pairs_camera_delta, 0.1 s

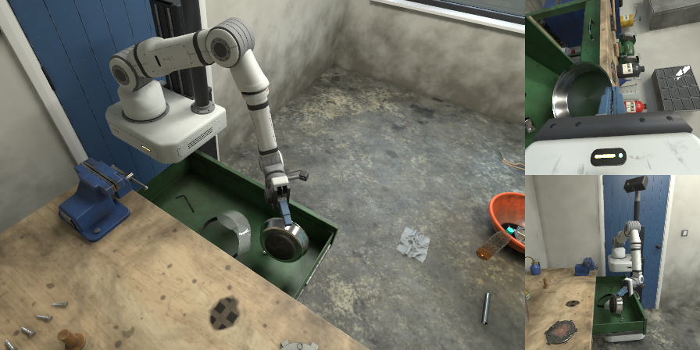R 69 131 819, 19 77 -61, -1 -61 -79, 2. Camera 868, 4 -70 -72

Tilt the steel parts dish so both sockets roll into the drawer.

position x=-1 y=-1 z=+0 rotation rx=-0.6 ry=-0.2 rz=+0.3 grip=-2
